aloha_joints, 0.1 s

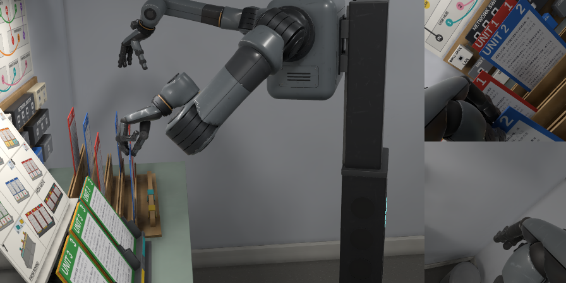R joints 58 61 -34 61 -128 71 -149, 723 -394 357, 0 0 -100, 91 -42 0, 96, tips 17 -13 122, 29 106 123, 6 107 125, -18 107 121. L joints 34 41 -67 119 -5 -105 87, 508 133 211, 15 29 -95, -91 -33 -24, 1, tips 16 -38 124, 24 -55 125, 6 -55 125, -13 -40 67. Torso joints 767. Base. Camera -176 1572 689, 29 -92 -28, -96 -29 -4
[0.587, 0.723, -1.170, 2.076, -0.080, -1.838, 1.521, 0.01, 0.016, -0.038, 0.124, 0.024, -0.055, 0.125, 0.006, -0.055, 0.125, -0.013, -0.040, 0.067, 1.007, 1.065, -0.597, 1.071, -2.225, 1.241, -2.594, 1.00, 0.017, -0.013, 0.122, 0.029, 0.106, 0.123, 0.006, 0.107, 0.125, -0.018, 0.107, 0.121, 0.767, 0.000, 0.000, 0.000]

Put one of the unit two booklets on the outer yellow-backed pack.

[0.590, 0.722, -1.165, 2.083, -0.076, -1.846, 1.515, 0.00, 0.020, -0.069, 0.109, 0.023, -0.040, 0.118, 0.006, -0.043, 0.118, -0.013, -0.040, 0.064, 1.007, 1.065, -0.597, 1.072, -2.225, 1.241, -2.594, 1.00, 0.017, -0.013, 0.122, 0.029, 0.106, 0.124, 0.006, 0.107, 0.125, -0.018, 0.107, 0.121, 0.767, 0.000, 0.000, 0.000]
